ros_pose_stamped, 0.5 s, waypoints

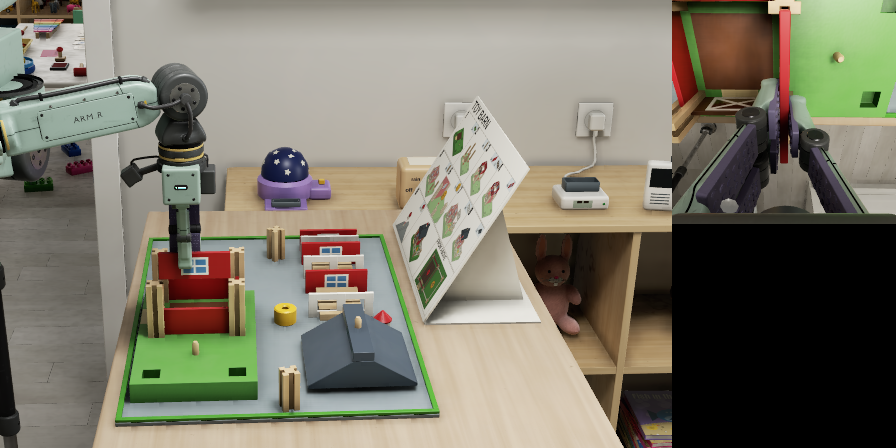R 576 -210 164, 0 0 -100, 21 -98 0, 5. Base. Camera 971 -1671 815, -11 92 -37, 99 13 2
pose: {position: {x: 0.5757, y: -0.2099, z: 0.1635}, orientation: {x: -0.994, y: -0.106, z: -0.002, w: 0.001}}
gripper: {position: 0.0051}
base: {forward: 0.0000, left: 0.0000, turn_left: 0.000}

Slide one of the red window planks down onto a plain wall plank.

pose: {position: {x: 0.5768, y: -0.2099, z: 0.1443}, orientation: {x: -0.994, y: -0.106, z: -0.002, w: 0.001}}
gripper: {position: 0.0000}
base: {forward: 0.0008, left: -0.0005, turn_left: 0.000}
